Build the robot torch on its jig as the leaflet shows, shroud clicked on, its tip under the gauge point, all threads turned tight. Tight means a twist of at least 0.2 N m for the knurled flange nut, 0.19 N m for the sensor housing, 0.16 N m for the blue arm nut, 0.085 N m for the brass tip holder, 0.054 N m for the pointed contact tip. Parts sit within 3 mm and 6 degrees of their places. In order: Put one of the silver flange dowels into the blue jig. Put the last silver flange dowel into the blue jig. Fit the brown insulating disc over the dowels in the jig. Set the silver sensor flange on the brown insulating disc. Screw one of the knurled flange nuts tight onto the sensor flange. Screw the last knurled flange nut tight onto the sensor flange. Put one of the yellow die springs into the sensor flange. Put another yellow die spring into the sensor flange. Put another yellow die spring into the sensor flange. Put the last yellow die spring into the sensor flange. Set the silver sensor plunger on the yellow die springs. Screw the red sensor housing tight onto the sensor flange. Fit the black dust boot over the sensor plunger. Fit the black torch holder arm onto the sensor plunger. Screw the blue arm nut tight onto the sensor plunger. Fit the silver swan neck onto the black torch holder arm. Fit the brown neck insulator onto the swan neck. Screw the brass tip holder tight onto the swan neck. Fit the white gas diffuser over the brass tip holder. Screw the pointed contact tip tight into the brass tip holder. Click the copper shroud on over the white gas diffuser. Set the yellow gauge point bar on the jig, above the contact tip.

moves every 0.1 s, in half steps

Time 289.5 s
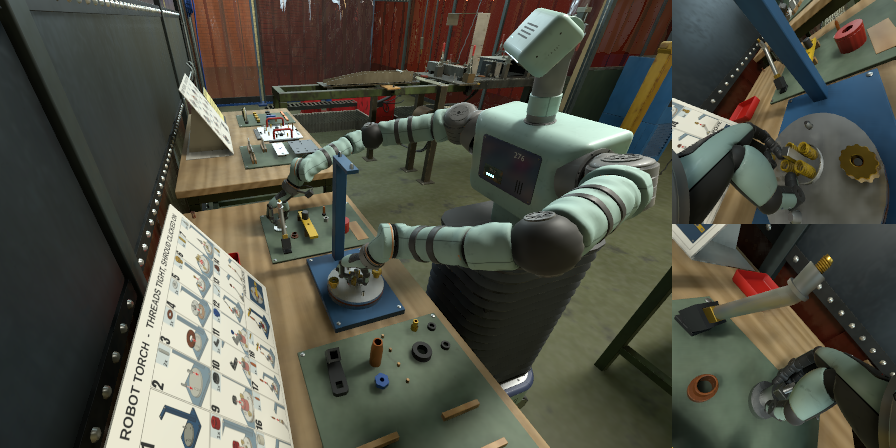C533 R453647481500600499406500465015t513523604i520551606m505550605e535584529 L514643402503600503591498458012t515478590i514443592m505464562e579565342

R503486500t501513496i499493497 L503494500
R503482500
R511472496 L503486500
R522460492500498500500i498494498 L503472500
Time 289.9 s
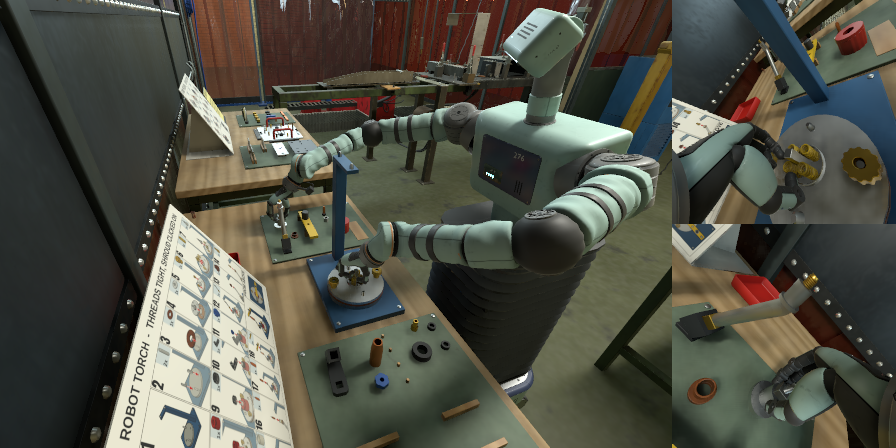C533 R453644480500600499406499465015t513523604i521551605m506550605e535582530 L514642402503600503591498458012t515478590i514443592m505464562e579564341

R545456486t501515496i498493498m499492497 L512464492500496500500
R572460476500498500500t501516495i498492497m499492496 L525462476500488500500
R587464470t502518494i498491497m499491495 L540472458500480500500
R593464468500496500500 L554492441497472500500
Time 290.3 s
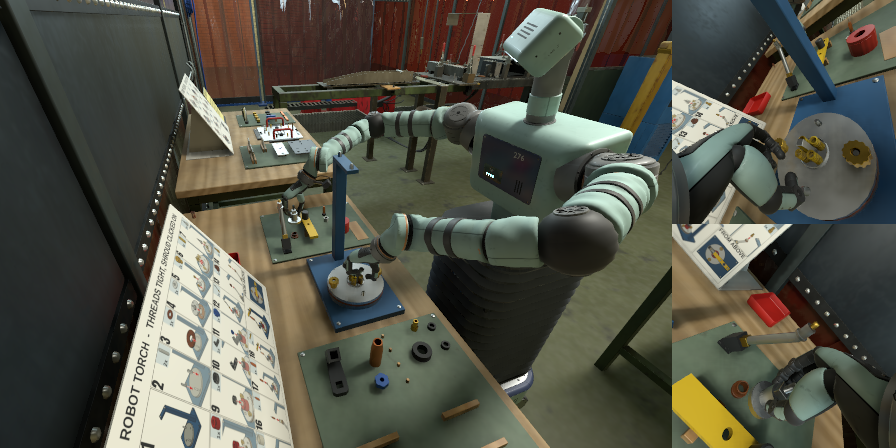C533 R469635475499600499407499464014t513523604i520551605m505550605e538577539 L520635395502600503595499469012t515478590i514443592m505464562e584559336

R598466466 L561506429497466500500
R598468466500496497500 L562510427497464500500
R596466468500496497500 L564510428498464499500e554502459
R595466469 L563510430498464499500e554500462
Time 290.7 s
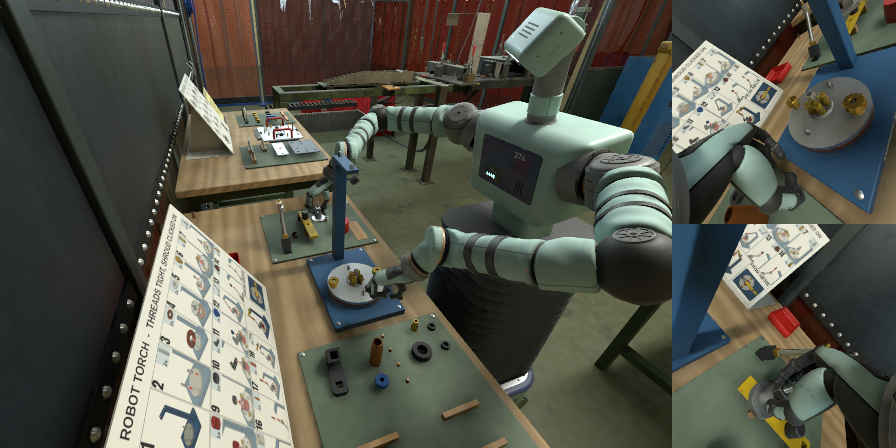C533 R490628468499600499408499461014t513524604i520551605m505550605e542573545 L533637379501600502600499496012t515478590i514443592m505464562e596560325

R595468466501496498500 L563508430497464500500e558504464
R595468466 L564510428497464500500e555502470
R591468458500496497500 L560510433497464500500
R586472449500496497500t500517495 L554510441497468500500
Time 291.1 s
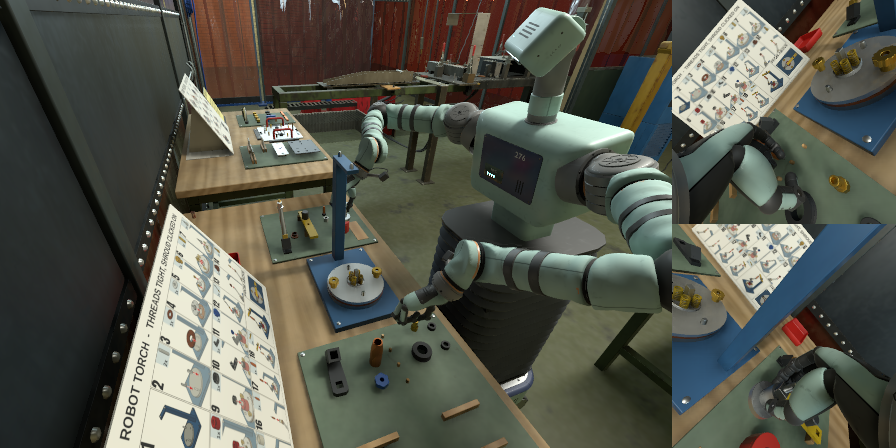C533 R510622460499600500409499459014t513524604i520551605m505550605e542571545 L546639364500600501597500523012t515478590i514443592m505464562e609561317

R577478434501496498500e463508447 L543506450498476499500
R565486421501496498500e454514424 L532504464498484499500
R552490411500496500500 L519502480498490499500
R543494406498496499500
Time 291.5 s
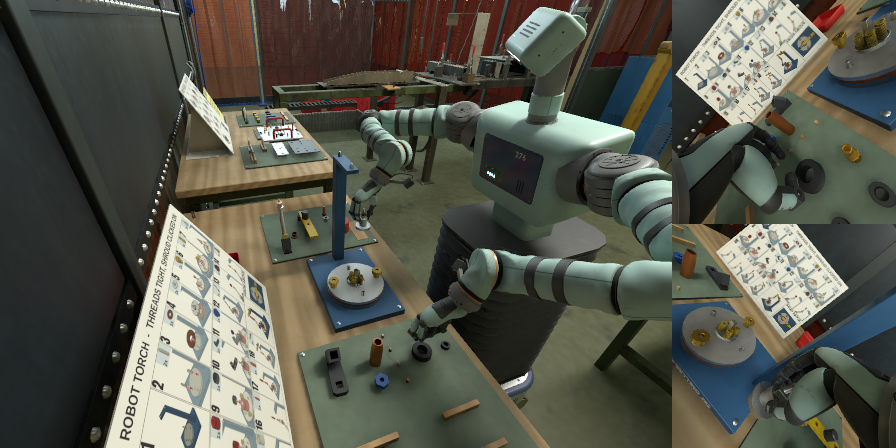C533 R523620442499600500410499456014t512523604i520551605m505550605e533574529 L552640357500600500594500534012t515478590i514443592m505464562e617560315

R533494403498496499500 L503496500500498500500
R523498402500496500500
R505502406
R480506408500496500500
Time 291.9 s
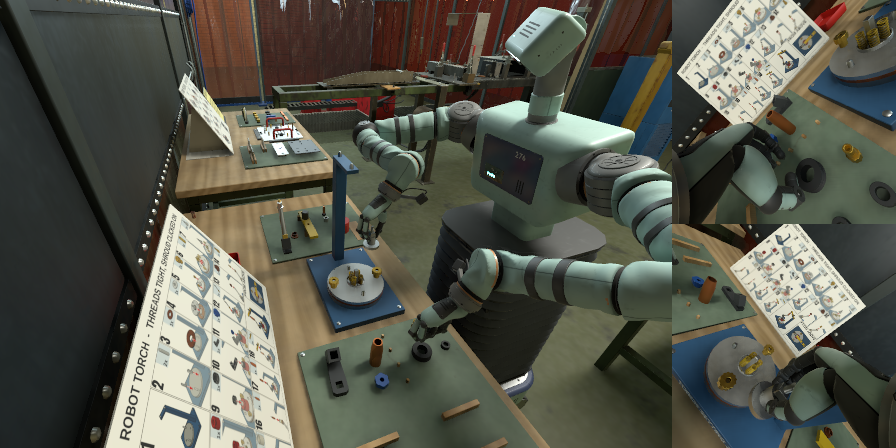C533 R526621420500600501411500454014t512523604i520551605m505550605e527577506 L552640357500600500594500534012t515478590i514443592m505464562e617560315

R463508418
R458508432497498500500
R464512452
R476518475496498502500
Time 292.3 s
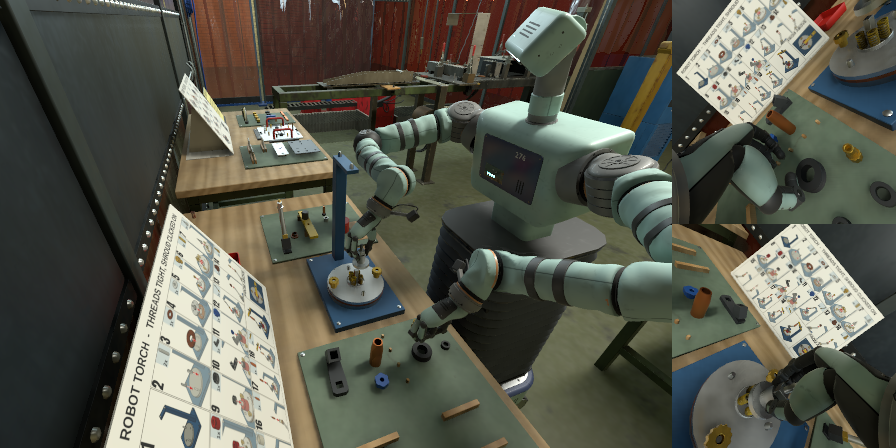C533 R517624406500600501412501453014t511523604i520551605m505550605e528580492 L552640357500600500594500534012t515478590i514443592m505464562e617560315

R489516491
hold
R499500504
hold
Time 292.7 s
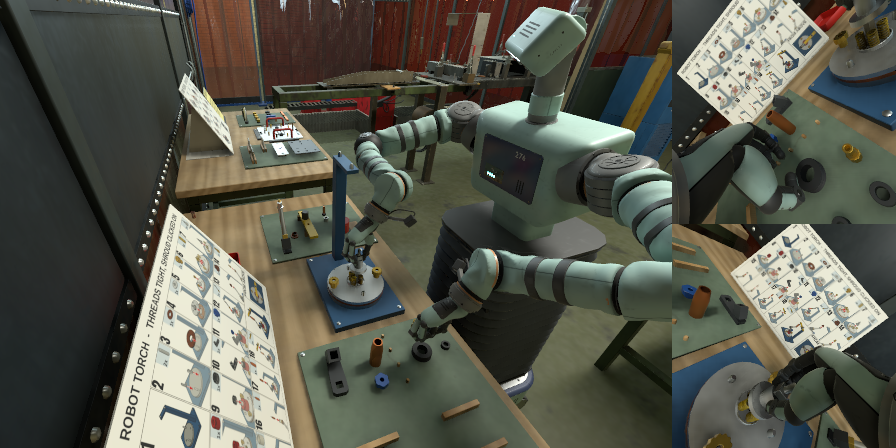C533 R517626405500600499412500452014t511523604i520551605m505550605e528582491 L552640357500600500594500534012t515478590i514443592m505464562e617560315

R500496503
hold
Rt502518494i499492497m500490495
hold
hold
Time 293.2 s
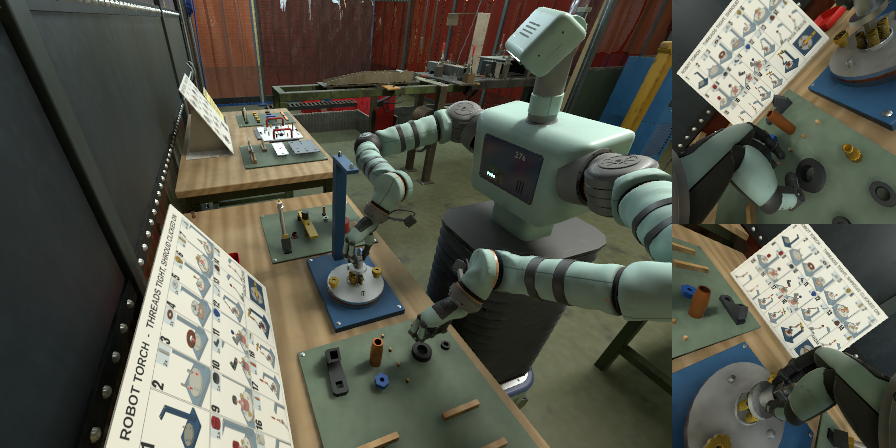C533 R516626405500600499412499452014t512523604i520550605m506550605e528582492 L552640357500600500594500534012t515478590i514443592m505464562e617560315

hold
hold
R500496503 L501496506
hold
R502496504
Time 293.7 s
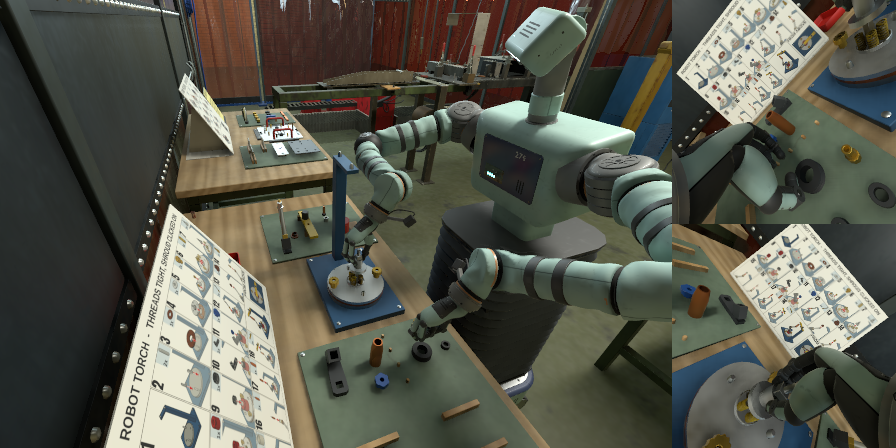C533 R516626405500600499412499452014t512523604i520550605m506550605e528582492 L552640357500600500594500534012t515478590i514443592m505464562e617560315

hold
hold
hold
Ri499493498m499489495 Lt500502503i500497504m500500503
Lt500510511i500487512m499496519
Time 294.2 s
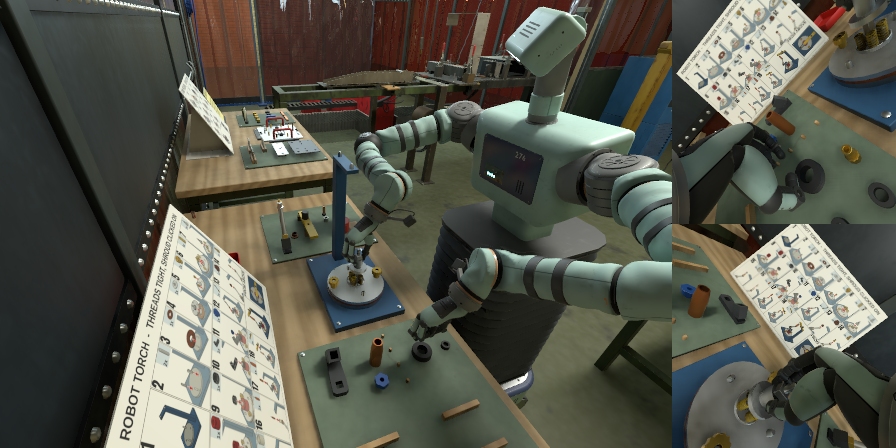C533 R516626405500600499412499452014t512523604i521551605m505550605e528582492 L552640358500600500594500534014t515479592i514441594m505464564e617560315

Lt500522514i501475513m499476537
Lt499526510i503473507m500456537
Lt499523503i504484502m501455524
Lt498513499i504493499
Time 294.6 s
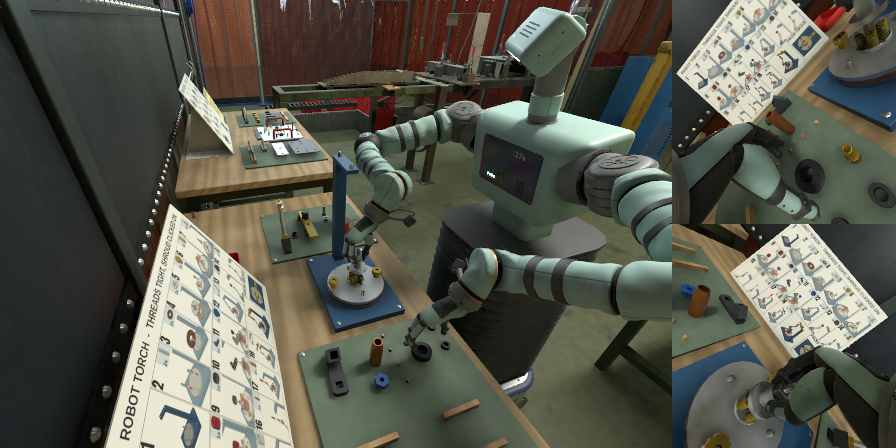C533 R516626405500600499412499452014t512524604i521551605m505550605e528582492 L552640358500600500594500534077t514507604i517412605m505422606e617560315

Li503497499m501483500
hold
R500496503502500501500t503517495m499489494 Lt500497501i501502500m500503499
R500496503501500506500 Lt500491501i501507500m500511500
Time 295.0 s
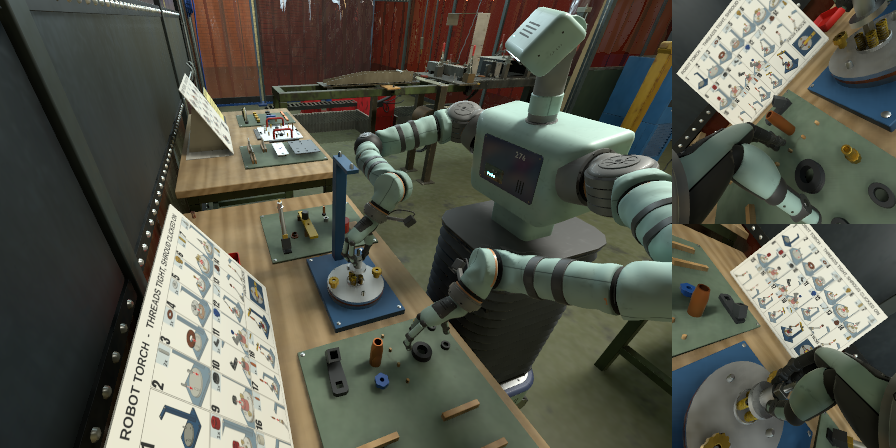C533 R516626406499600500412499452014t512524604i521551605m505550605e528582492 L552640358500600500594500534081t513509604i519416606m505415605e617560315

R497498503500500510500 Lt500489501i501510500m500513500
R500504503 Lt500488500m500507500
R502506501 Lt500495500i500502499m500505500
R500506503 Lt500496500i500503500m500504501
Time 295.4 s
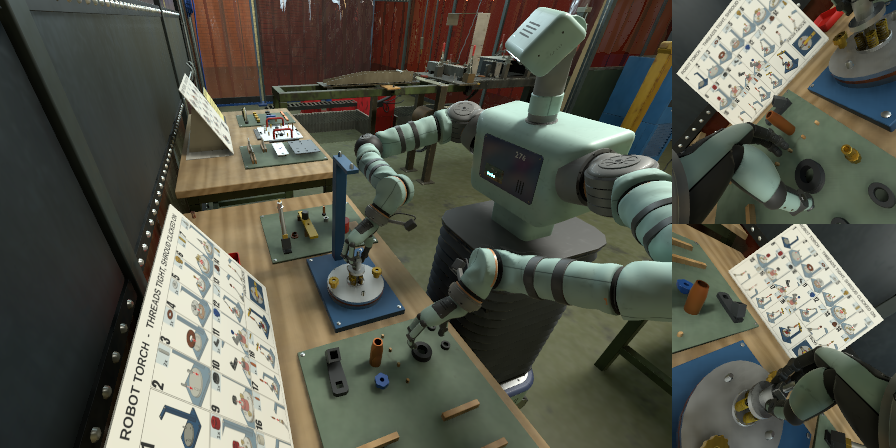C533 R516628405495600500412496452014t513523604i521551605m505549604e528583491 L552640358500600500594500534060t513497605i520424605m505425605e617560315

R500506503 Lt500498500i500501500m500502500
R502506504 Lt500491500i500504500m500504500
R503506503 Lt499500500i499500500m500501500
R502506501 Lt500493500i500504500m500504500
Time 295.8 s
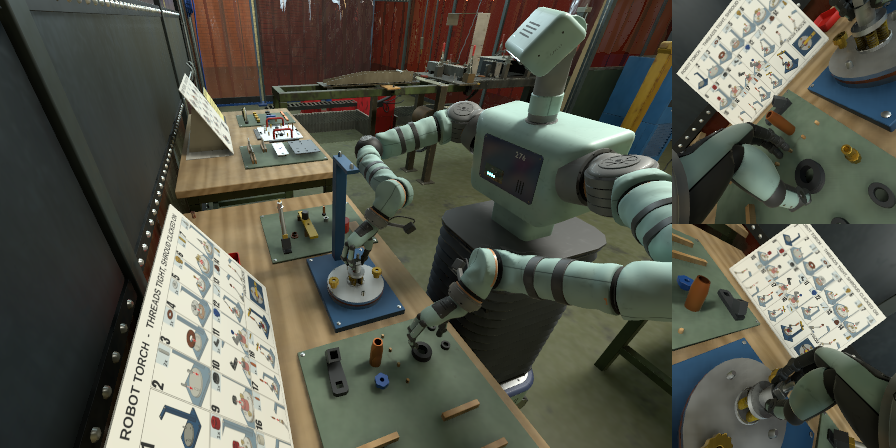C533 R516630406495600500412496453014t513523604i521551605m505549604e529585492 L552640358500600500594500534053t513492605i520426605m505428605e617560315

R502504501 Lt500502500i500501500m500499500
R503502503
hold
R502496501
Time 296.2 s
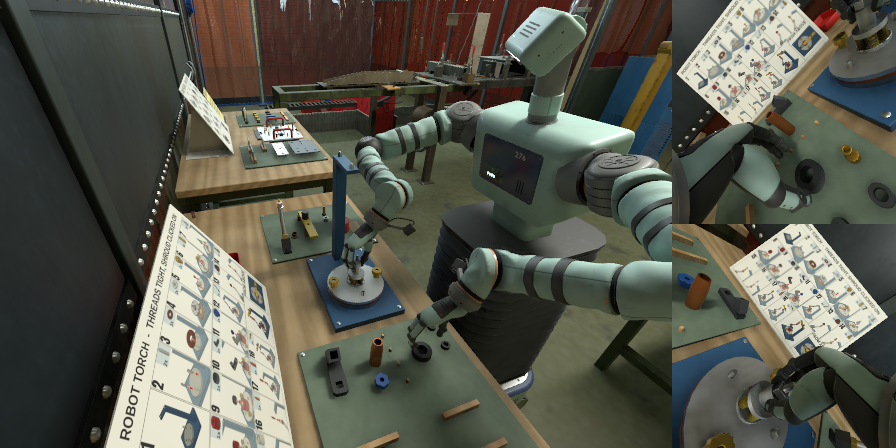C533 R516631406495600500412496453014t513524604i521551605m505549604e529585492 L552640358500600500594500534053t513493605i520428605m505428605e616560315

hold
Rt500518494
hold
hold
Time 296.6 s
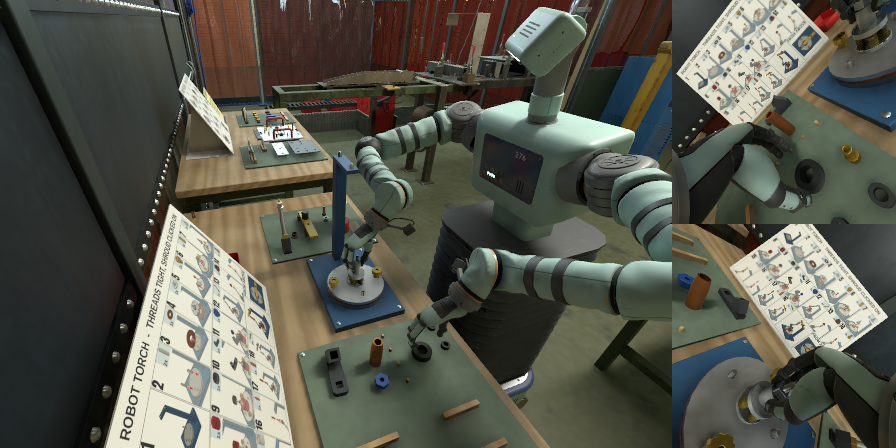C533 R516631406495600500412496452013t513524604i521551605m505549604e529585492 L552640358500600500594500534053t513493605i520428605m505428605e616560315

Rt500509498i499496499m500495498
Rt501500500i500500501m500499500
Rt500499500i500501500m500501500
R502494501t500498500i500502500m500502500
Ri500502499m500502499
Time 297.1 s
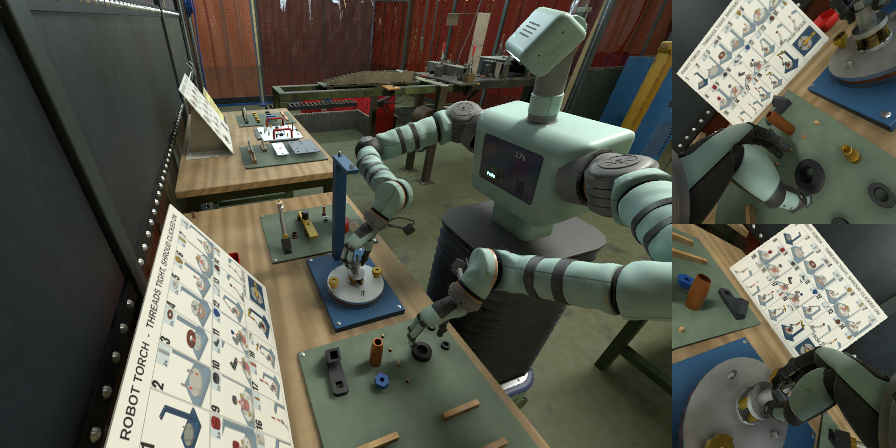C533 R516631406495600500412496452018t513521604i521553606m504551605e529585492 L552640358500600500594500534053t513493605i520428605m505428605e616560315

R503494503t500498500i500503500m500503500
R503484503t500495500i500508500m500509500
R502470501t500496500i499507500m501510501
R502454501t500498500m501507501
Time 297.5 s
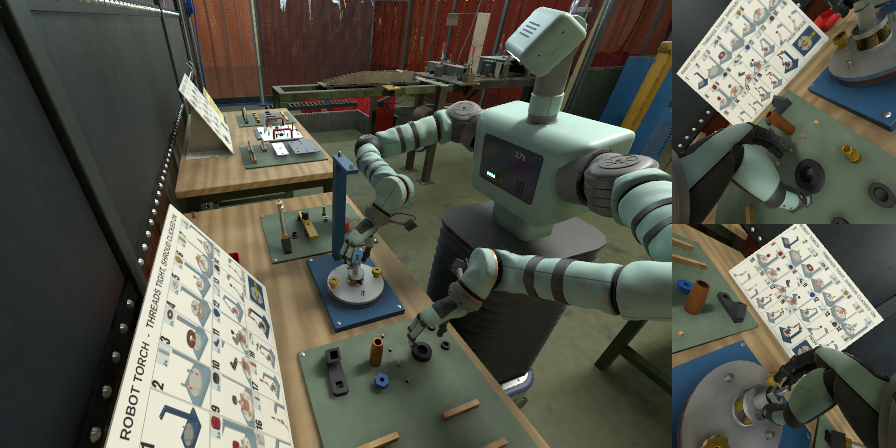C533 R516627405495600500412496452030t513517604i521560606m505560605e528584492 L552640358500600500594500534053t513493605i520428605m505428605e617560315

R500446503m501502500
R500452503
R502464501
R502478501
